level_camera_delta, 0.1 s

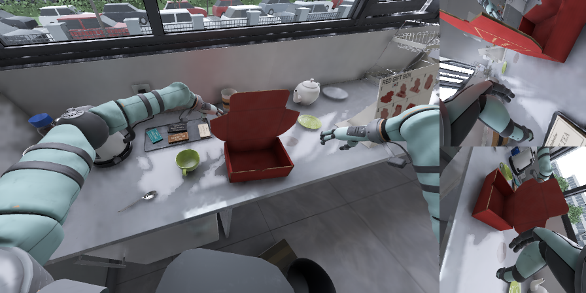R 386 380 341, 19 93 32, -85 0 53, 43, tips 12 11 105, 18 67 106, 3 68 105. L -41 423 544, 6 92 39, -100 8 -5, 65, tips 13 0 105, 18 -78 105, 3 -78 105. Base. Head 8 42. Camera 1382, -1 75 66, 100 2 0

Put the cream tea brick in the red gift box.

R500500500500500500501t500500500i500500500m500500500 L493505505499497501501t500499500i500500500m500500500 B500500500 E499500
